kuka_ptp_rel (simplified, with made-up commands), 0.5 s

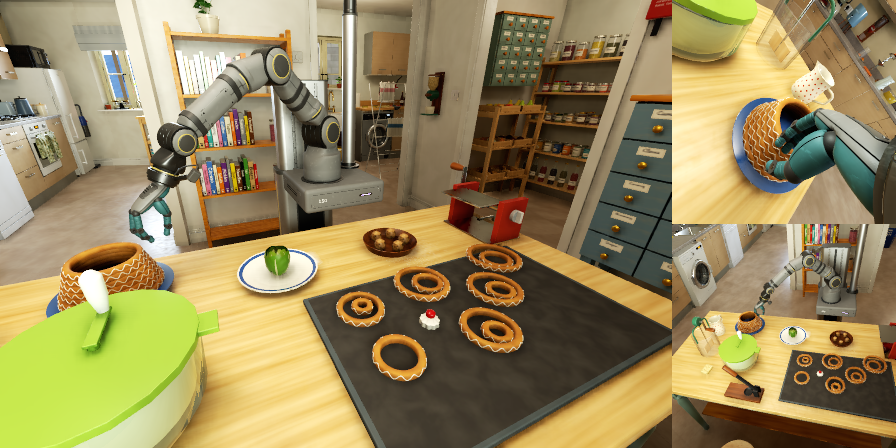R joints 63 39 -1 87 -10 24 16, 308 -491 135, -3 9 -100, 32 -94 -10, 20, tips 13 23 104, 17 56 105, 4 56 105. Torso joints 582. Base. Camera 1023 -360 433, -84 36 -41, 39 92 -1

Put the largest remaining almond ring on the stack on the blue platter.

PTP_REL {A1 4.00, A2 -13.05, A3 13.41, A4 21.95, A5 1.86, A6 -8.25, A7 -13.98}
GRIP(20.6)
